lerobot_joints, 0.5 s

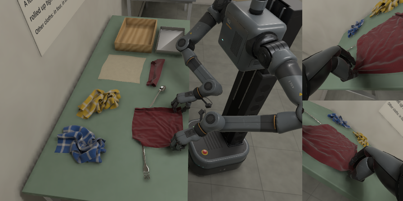R joints 49 5 -92 95 4 -109 118, 413 133 28, 20 -6 -98, 93 -29 21, 18, tips 17 30 124, 25 64 125, 6 64 125, -13 41 66. L joints -11 81 -33 120 -2 -34 84, 482 350 29, 18 1 -98, -98 -4 -18, 19, tips 17 -29 124, 25 -64 124, 6 -64 125, -13 -41 67. Torso joints 665. Base. Camera 738 879 963, -15 -66 -73, -98 21 1
{"right_j1.pos": 49.2, "right_j2.pos": 5.0, "right_j3.pos": -92.1, "right_j4.pos": 95.4, "right_j5.pos": 3.7, "right_j6.pos": -108.6, "right_j7.pos": 117.6, "right_grip.pos": 19, "right_thumb_x.pos": 17.0, "right_thumb_y.pos": 29.6, "right_thumb_z.pos": 123.8, "right_index_x.pos": 25.1, "right_index_y.pos": 64.5, "right_index_z.pos": 124.8, "right_middle_x.pos": 5.6, "right_middle_y.pos": 64.4, "right_middle_z.pos": 124.9, "right_ring_x.pos": -13.1, "right_ring_y.pos": 40.5, "right_ring_z.pos": 66.3, "left_j1.pos": -10.6, "left_j2.pos": 81.5, "left_j3.pos": -33.3, "left_j4.pos": 120.1, "left_j5.pos": -1.7, "left_j6.pos": -34.2, "left_j7.pos": 84.0, "left_grip.pos": 20, "left_thumb_x.pos": 17.2, "left_thumb_y.pos": -28.8, "left_thumb_z.pos": 123.7, "left_index_x.pos": 25.1, "left_index_y.pos": -64.2, "left_index_z.pos": 124.2, "left_middle_x.pos": 5.6, "left_middle_y.pos": -64.4, "left_middle_z.pos": 124.5, "left_ring_x.pos": -13.1, "left_ring_y.pos": -40.7, "left_ring_z.pos": 66.9, "t1.pos": 665.4, "forward.pos": 0.0, "left.pos": 0.0, "turn_left.pos": 0.0}

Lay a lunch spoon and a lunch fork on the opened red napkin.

{"right_j1.pos": 50.2, "right_j2.pos": 9.9, "right_j3.pos": -88.2, "right_j4.pos": 103.5, "right_j5.pos": 5.8, "right_j6.pos": -111.2, "right_j7.pos": 114.7, "right_grip.pos": 19, "right_thumb_x.pos": 16.9, "right_thumb_y.pos": 29.8, "right_thumb_z.pos": 123.7, "right_index_x.pos": 24.8, "right_index_y.pos": 64.4, "right_index_z.pos": 124.8, "right_middle_x.pos": 5.6, "right_middle_y.pos": 64.3, "right_middle_z.pos": 124.9, "right_ring_x.pos": -13.5, "right_ring_y.pos": 40.3, "right_ring_z.pos": 66.2, "left_j1.pos": -6.3, "left_j2.pos": 88.8, "left_j3.pos": -33.3, "left_j4.pos": 121.2, "left_j5.pos": 8.9, "left_j6.pos": -32.0, "left_j7.pos": 80.8, "left_grip.pos": 19, "left_thumb_x.pos": 17.2, "left_thumb_y.pos": -29.8, "left_thumb_z.pos": 123.7, "left_index_x.pos": 24.8, "left_index_y.pos": -64.3, "left_index_z.pos": 124.2, "left_middle_x.pos": 5.6, "left_middle_y.pos": -64.3, "left_middle_z.pos": 124.5, "left_ring_x.pos": -13.2, "left_ring_y.pos": -40.6, "left_ring_z.pos": 67.0, "t1.pos": 665.9, "forward.pos": 0.0, "left.pos": 0.0, "turn_left.pos": 0.0}
